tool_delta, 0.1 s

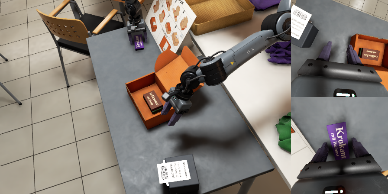R -159 1036 1218, 2 99 -14, -99 0 -11, 75. L -13 907 594, -46 87 -20, -41 0 91, 50. Base. Camera 1052, -9 79 61, 99 11 0

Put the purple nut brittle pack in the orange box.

R500500500500500500497 L500500500 B500500500
